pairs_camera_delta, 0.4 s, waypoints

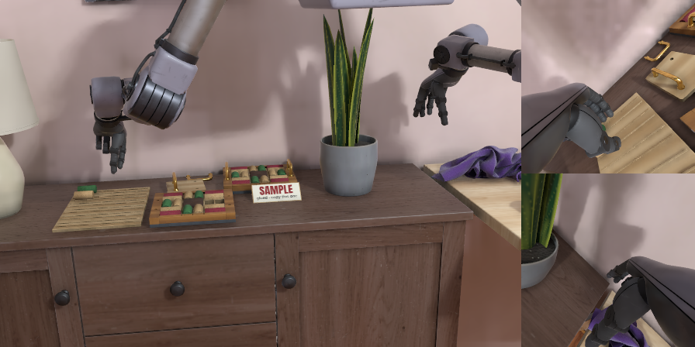R 444 -148 1508, 2 96 29, -28 -28 92, 96, tips 15 -12 123, 26 105 124, 5 106 125, -16 106 122, -40 102 103. L -371 -20 1488, -11 97 23, 9 24 -97, 36, tips 15 -21 125, 23 -72 126, 5 -72 125, -11 -40 66, -27 -38 59. Base. Camera 499, -3 -96 -29

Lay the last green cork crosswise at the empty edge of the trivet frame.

R: position x=+0 y=+0 z=+0 rotation rx=-0.1 ry=-0.1 rz=+0.0 | L: position x=-75 y=+25 z=+50 rotation rx=+2.1 ry=-1.1 rz=+3.1 grip=+1 thumb thumb_x=+0 thumb_y=+0 thumb_z=+0 index index_x=+0 index_y=+0 index_z=+0 middle middle_x=+0 middle_y=+0 middle_z=+1 ring ring_x=+0 ring_y=+0 ring_z=+0 little little_x=+0 little_y=+0 little_z=+0 | base forward=+0 left=+0 turn_left=+0.0
